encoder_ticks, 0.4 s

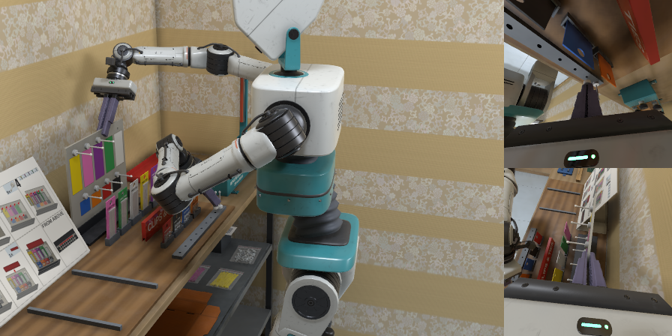R joints 101 22 -101 42 -43 77 -69, 643 -105 1080, 6 61 -79, 100 -9 0, 6. L joints 56 2 -75 81 86 -76 120, 314 -166 860, -39 -46 -80, 77 -64 0, 3. Torso joints 392. Base. Camera -162 1564 1623, 19 -92 -34, -98 -21 1
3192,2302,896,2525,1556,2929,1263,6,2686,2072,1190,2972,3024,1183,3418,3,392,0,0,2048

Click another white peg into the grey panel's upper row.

3182,2295,890,2517,1550,2929,1257,0,2783,2097,1213,3075,2997,1160,3480,0,392,0,0,2048
